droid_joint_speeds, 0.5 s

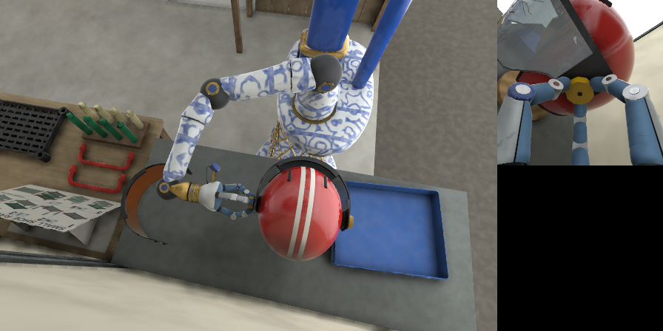R joints 77 92 75 68 1 99 -39, 474 -153 205, -1 100 0, 91 1 42, 27, tips 0 -21 145, 18 12 145, -19 11 145. Torso joints 509. Base. Camera 664 -81 1012, -35 -11 -93, -20 98 -4

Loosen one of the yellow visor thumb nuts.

[0.03, 0.32, 0.48, -0.01, -0.42, 0.04, -1.75, 0.91, 0.000, 0.000, 0.000, 0.000, 0.000, 0.000, 0.000, 0.000, 0.000, 0.005, 0.000, 0.000, 0.000]
